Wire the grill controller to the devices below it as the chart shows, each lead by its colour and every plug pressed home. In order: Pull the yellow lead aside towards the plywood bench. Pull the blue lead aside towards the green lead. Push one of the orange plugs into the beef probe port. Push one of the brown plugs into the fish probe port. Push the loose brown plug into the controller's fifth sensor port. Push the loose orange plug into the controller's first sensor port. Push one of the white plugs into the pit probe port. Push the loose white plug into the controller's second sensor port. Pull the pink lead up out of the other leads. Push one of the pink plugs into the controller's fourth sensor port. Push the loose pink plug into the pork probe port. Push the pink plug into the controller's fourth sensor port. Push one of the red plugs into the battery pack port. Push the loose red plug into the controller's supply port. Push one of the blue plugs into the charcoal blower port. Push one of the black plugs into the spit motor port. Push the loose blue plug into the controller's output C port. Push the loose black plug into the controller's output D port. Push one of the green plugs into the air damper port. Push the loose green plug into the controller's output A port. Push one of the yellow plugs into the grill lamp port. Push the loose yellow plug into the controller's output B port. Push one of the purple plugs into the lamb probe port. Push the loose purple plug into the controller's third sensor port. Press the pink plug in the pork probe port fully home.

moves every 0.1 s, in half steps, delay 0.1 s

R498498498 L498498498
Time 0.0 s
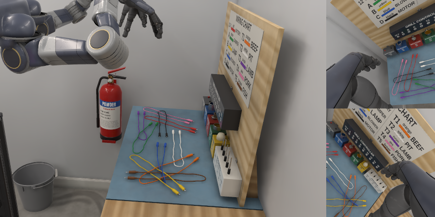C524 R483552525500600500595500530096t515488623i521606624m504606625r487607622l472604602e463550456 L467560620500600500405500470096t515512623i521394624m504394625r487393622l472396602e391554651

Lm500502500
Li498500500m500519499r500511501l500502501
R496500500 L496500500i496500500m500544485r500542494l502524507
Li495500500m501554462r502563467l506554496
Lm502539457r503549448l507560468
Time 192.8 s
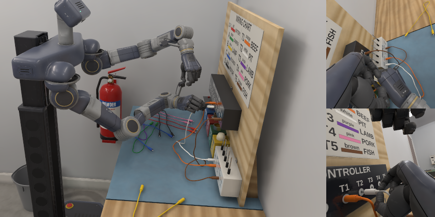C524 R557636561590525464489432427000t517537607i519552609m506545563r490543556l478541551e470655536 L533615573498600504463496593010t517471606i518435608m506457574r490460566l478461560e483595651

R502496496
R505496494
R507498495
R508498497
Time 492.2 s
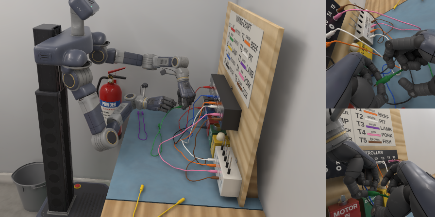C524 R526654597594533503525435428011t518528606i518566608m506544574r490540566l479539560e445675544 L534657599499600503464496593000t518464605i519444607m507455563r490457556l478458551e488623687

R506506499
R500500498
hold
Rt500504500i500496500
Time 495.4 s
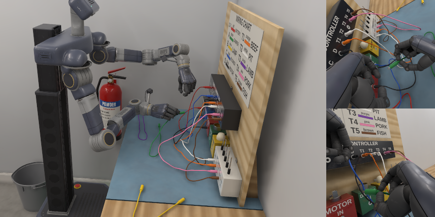C524 R530662590594534499521441422000t517537607i519553609m507545562r490542556l478542550e442676543 L534642614499600503464497593010t517471606i518436607m507456574r490459565l479461559e486618696

R532562455526522504500e504506518 L500488564
R534554463526522504500e518498524 L500492548
R537544471526522504500e532492527 L498496526
R540538478526522504500e541488530
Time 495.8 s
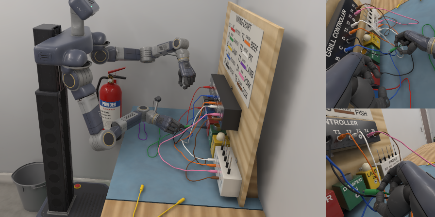C524 R538676581592537491509457410000t517537607i519553609m507545562r490542556l478542550e443677547 L535639628499600503464497593010t517471606i518436607m507456574r490460566l479461560e483617705

R542530484526522504500e547482533
R543522488526522504500
R543514494522518504500 L498500500
R540510498516512503500 L498500500
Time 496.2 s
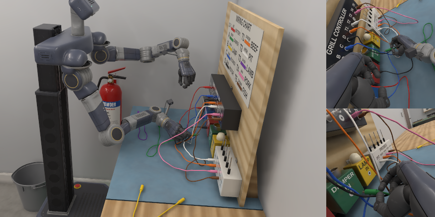C524 R547683576589542484494476403000t517537607i519553609m507545562r490542556l478542550e452673554 L535639629499600503464496593010t517471606i518436607m507456574r490460566l479461560e482617706

R536504497508506503500
R530500497
R516500497
R504500500500500500500
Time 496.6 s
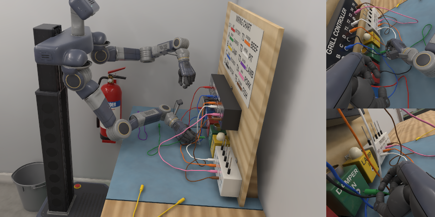C524 R556685576587545481488483402000t517537607i519553609m507545562r490542556l478542550e459669559 L535639629498600503464496593010t517471606i518436607m507456574r490460566l479461560e482617706

R498498500
hold
hold
hold
R502500500
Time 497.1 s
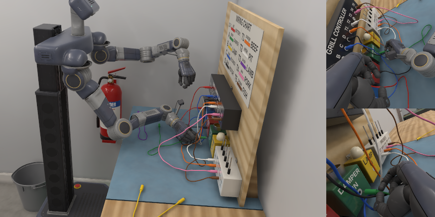C524 R556685576587545481488483402000t517537607i519553609m507545562r490542556l478542550e459669559 L535639629498600503464496593010t517471606i518436607m507456574r490460566l479461560e482617706

R506502501
R510502501
R510500497
R506500497
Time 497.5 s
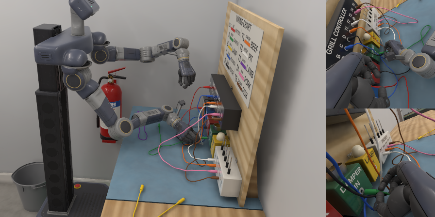C524 R558685576587545481488483402000t517537607i519553609m507545562r490542556l478542550e460668560 L535639629498600503464496593010t517471606i518436607m507456574r490460566l479461560e482617706

R502500498
R502496500
R502494498
R504494498t501510494i502489493r500501500
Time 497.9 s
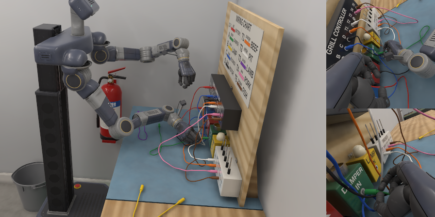C524 R559685576587545481488483402000t517537607i519553609m507545562r490542556l478542550e461668560 L535639629499600503464496593010t517471606i518436607m507456574r490460566l479461560e482617706

R506496499t502512493i503488492
Rt502514492i503486490
Rt503516491i503484489
Rt503517489i504483487
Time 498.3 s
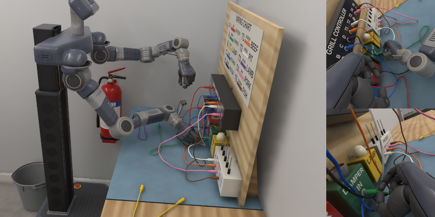C524 R560685575587545481488483402000t517537606i519553609m507545562r490543556l478542550e461668560 L535639629499600503464496593010t517471606i518436607m507456574r490460566l479461560e482617706

Rt503519488i504481486
hold
R508498499
R512498499
R516496501
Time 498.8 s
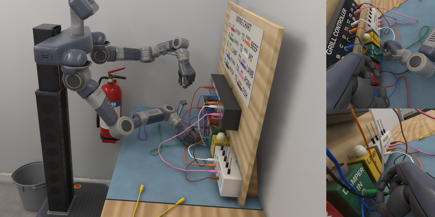C524 R560685575587545481488483402000t517537606i519553609m507545562r490543556l478542550e462667560 L535639629499600503464496593010t517471606i518436607m507456574r490460566l479461560e482617706

R520496502
R524496500e511494515
R524498500
R522498500
